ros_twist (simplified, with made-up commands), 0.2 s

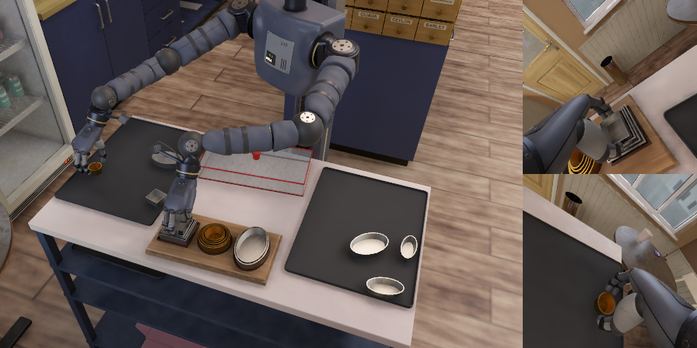R 768 -182 34, 0 0 -100, 98 20 0, 47, tips 15 16 125, 24 78 126, 6 78 125, -10 40 66, -22 39 60. L 735 222 67, 0 0 -100, -88 -47 0, 50, tips 15 -14 124, 24 -79 125, 6 -79 125, -10 -43 55, -22 -42 51. Base. Camera 1183 986 1039, -52 -52 -68, -72 70 2

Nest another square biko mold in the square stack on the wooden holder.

right_twist: {linear: {x: 0.000, y: 0.000, z: -0.007}, angular: {x: 0.00, y: 0.00, z: 0.00}}
right_gripper: {position: 0.039}
right_thumb: {thumb_x: 0.000, thumb_y: 0.009, thumb_z: 0.000}
right_index: {index_x: 0.000, index_y: -0.011, index_z: 0.000}
right_middle: {middle_x: 0.000, middle_y: -0.011, middle_z: 0.000}
right_ring: {ring_x: 0.000, ring_y: 0.000, ring_z: 0.000}
right_little: {little_x: 0.000, little_y: 0.000, little_z: 0.000}
left_twist: {linear: {x: 0.000, y: 0.000, z: 0.000}, angular: {x: 0.00, y: 0.00, z: 0.00}}
left_gripper: {position: 0.052}
left_thumb: {thumb_x: 0.000, thumb_y: 0.039, thumb_z: 0.003}
left_index: {index_x: 0.002, index_y: -0.025, index_z: 0.002}
left_middle: {middle_x: 0.000, middle_y: -0.021, middle_z: 0.002}
left_ring: {ring_x: 0.000, ring_y: 0.000, ring_z: 0.000}
left_little: {little_x: 0.000, little_y: 0.000, little_z: 0.000}
cmd_vel: {linear: {x: 0.000, y: 0.000}, angular: {z: 0.00}}
